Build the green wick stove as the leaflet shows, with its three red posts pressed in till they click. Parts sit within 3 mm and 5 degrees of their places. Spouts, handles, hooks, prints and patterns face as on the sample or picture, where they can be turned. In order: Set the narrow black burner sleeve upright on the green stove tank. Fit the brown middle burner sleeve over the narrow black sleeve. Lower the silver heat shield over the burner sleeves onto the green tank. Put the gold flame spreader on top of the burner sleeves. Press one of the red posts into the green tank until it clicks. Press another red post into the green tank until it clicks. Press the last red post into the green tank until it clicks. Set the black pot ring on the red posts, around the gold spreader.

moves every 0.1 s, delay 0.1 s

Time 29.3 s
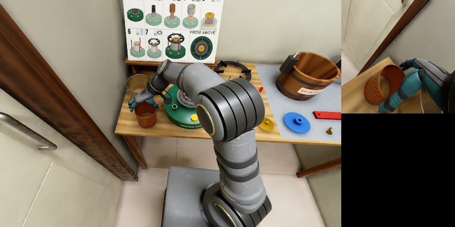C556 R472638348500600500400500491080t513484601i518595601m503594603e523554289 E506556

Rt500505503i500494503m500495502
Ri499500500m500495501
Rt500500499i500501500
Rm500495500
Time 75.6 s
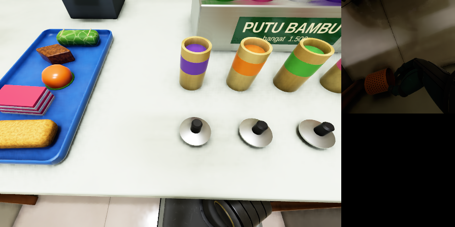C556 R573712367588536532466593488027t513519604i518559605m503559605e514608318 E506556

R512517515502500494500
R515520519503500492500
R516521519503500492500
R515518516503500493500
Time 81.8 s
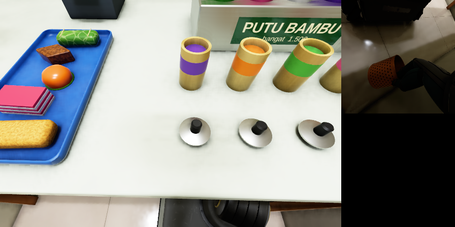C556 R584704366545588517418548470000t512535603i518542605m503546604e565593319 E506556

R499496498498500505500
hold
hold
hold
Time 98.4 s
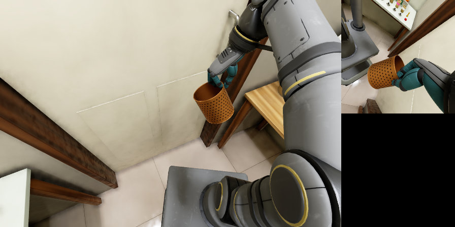C556 R536580328534594502406534493000t512535603i518542605m503546604e539544256 E506556

B500500423
B500500426
B500500428
B500500431
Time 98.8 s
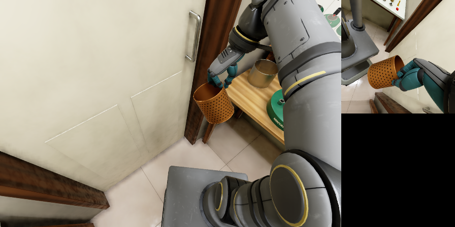C556 R536580328534594502406534493000t512535603i518542605m503546604e539544256 E506556

B500500434
B500500438
B500500441
B500500445
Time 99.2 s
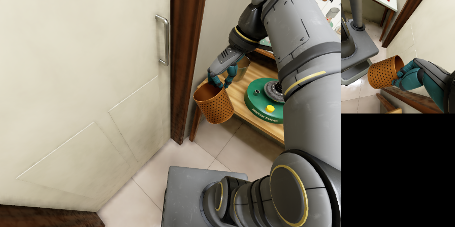C556 R536580328534594502406534493000t512535603i518542605m503546604e540544256 E506556

B500500448
B500500452
B500500456
Rt506528484m501493497 B500500460
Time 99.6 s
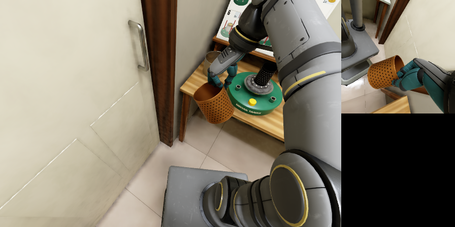C556 R536580328534594502406534493000t512535603i518542605m503546604e540544256 E506556

B500500464
B500500469
B500500473
B500500477
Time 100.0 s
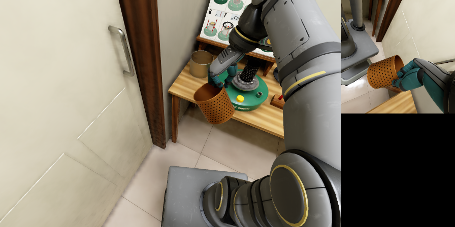C556 R536580328534594502406534493000t512535603i518542605m504546604e540544256 E506556

B500500481
B500500486
B500500491
B500500495
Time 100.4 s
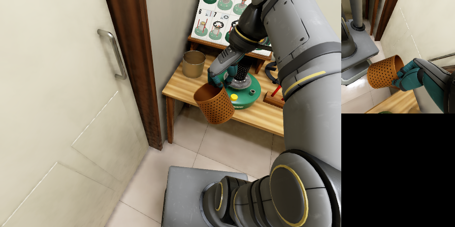C556 R536580328534594502406534493000t512535603i518542605m504546604e540544256 E506556

B503500494
B512499482
B523498464
B533497448
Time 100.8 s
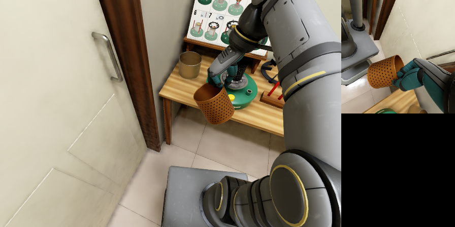C556 R536580328534594503406534493000t512535603i518542605m504546604e540544255 E506556

B539496437
B542495431
B542494431
B538495438
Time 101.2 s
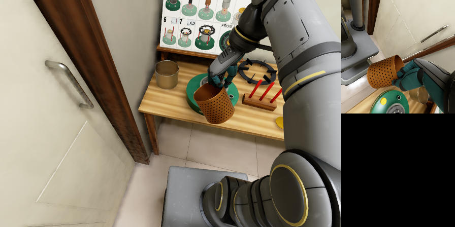C556 R536580328534594502406534493000t512535603i518542605m504546604e539544253 E506556

B531497451
B520498467
B509499485
hold
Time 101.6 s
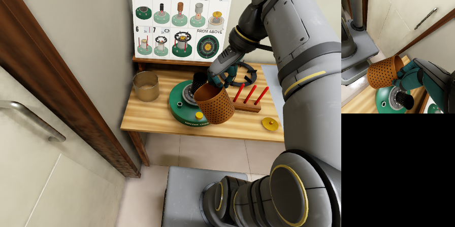C556 R536580327534594502406534493000t512535603i518542605m504546604e540544254 E506556

hold
hold
hold
R501495503501500502500
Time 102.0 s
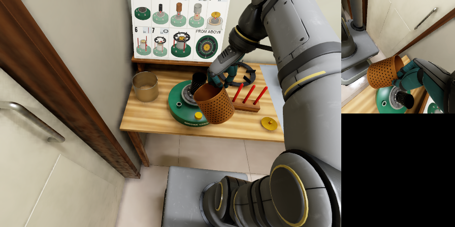C556 R536580328534594502406534493000t512535603i518542605m504546604e540544256 E506556

R502491507502499505500
R503489518504499509500
R505490530506498512500
R506494543508498515500
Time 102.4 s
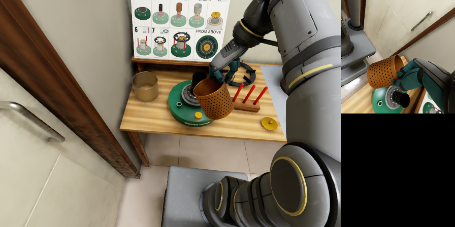C556 R536577331528596505404528493000t512535603i518542605m504546604e540544258 E506556

R507497551509498516500t507528484m500492496
R507500555509499517500
R507502556509500518500
R507508554510500518500
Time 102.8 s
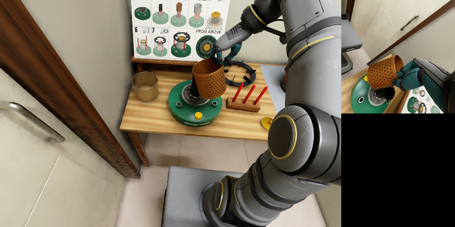C556 R538576349508598516401509493000t512535603i518542605m503546604e545545270 E506556

R507514550510501518500
R506521543509501516500
R505525535508502515500
R504524525507501511500
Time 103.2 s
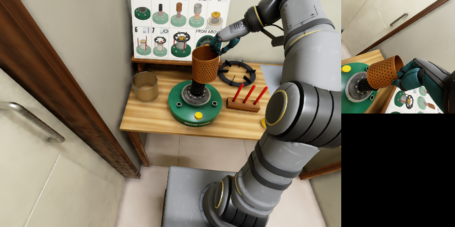C556 R539582367488596526401489493000t512535603i518542605m503546604e550549284 E506556

R503518516505501508500
R502510508503501504500
hold
hold
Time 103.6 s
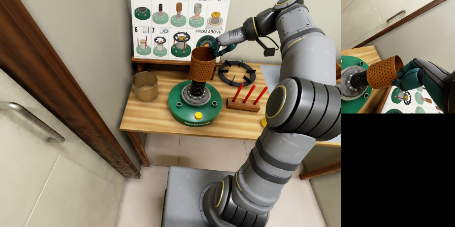C556 R540588373479593532402480494000t512535603i518542605m503546604e552551288 E506556

R500499500
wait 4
R500499499500500501500
hold
hold
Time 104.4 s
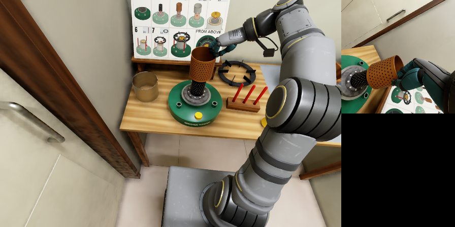C556 R540588373479593532402480494000t512535603i518542605m503546604e552551287 E506556

R501499500
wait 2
R501507500500500501500
R501516499501499502500
R501529499
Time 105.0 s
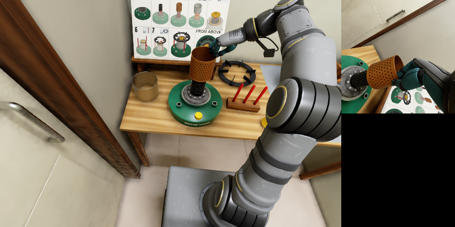C556 R540588372479592532402480494000t512535603i518542605m503546604e553551287 E506556

R501539499
R501545500
R501544500
R501535500
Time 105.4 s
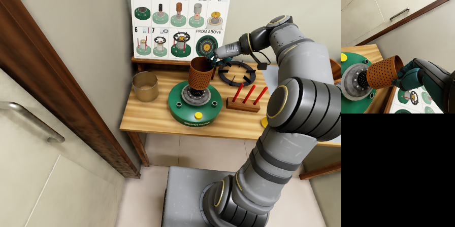C556 R540601372477592533403478493000t512535604i518542605m503546604e553551288 E506556

R501525500
R500517500
R500514500
R500513500
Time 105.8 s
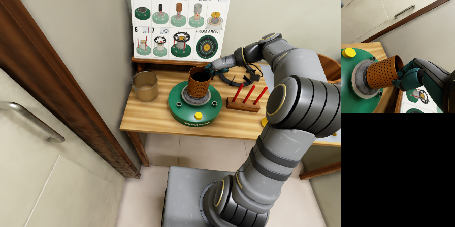C556 R540612372477592532403478493000t512535604i518542605m503546604e554553290 E506556

R501511500
R500508499
hold
hold
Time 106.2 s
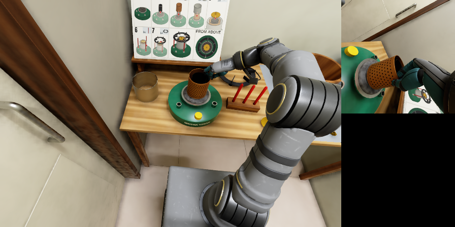C556 R540614373477591533403478493000t512535604i518542605m502546604e555553291 E506556

R500503500
R499499500
R499495500
R499491500499500499500
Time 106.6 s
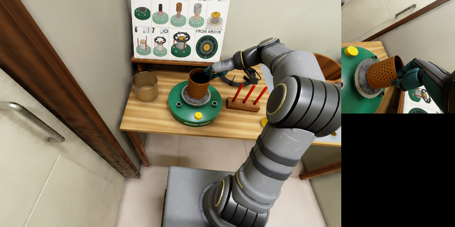C556 R540614372477591533403478493000t512535604i518542605m502546604e555553290 E506556

R500488500
R501488500
R501492500
hold
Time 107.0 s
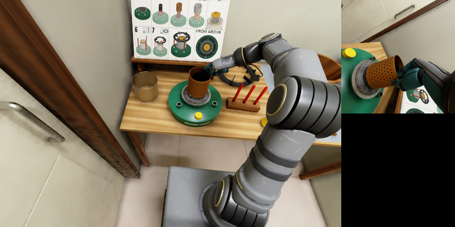C556 R540611372478592532403478494000t512535604i518542605m503546604e554552290 E506556

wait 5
Rm501491495
hold
R500500500
R500503500
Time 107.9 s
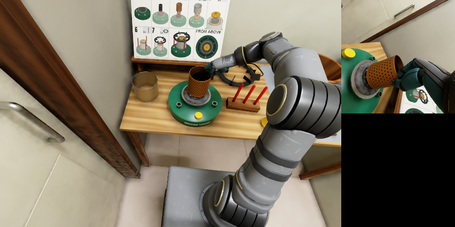C556 R540610372478592532403478494000t512535604i518542605m503546604e554552289 E506556

R499505500
R499506500
R499506501
R500506500
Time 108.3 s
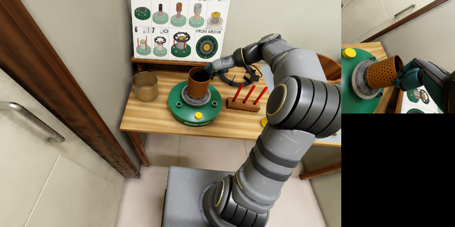C556 R540612372478592532403478494000t512535604i518542605m503546604e554552290 E506556

R500506500
R500506500
R500506500
R500499500
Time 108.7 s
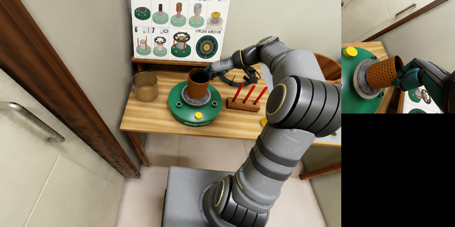C556 R539614372477592533403478494000t512535604i518542605m503546604e554553290 E506556

hold
hold
hold
hold
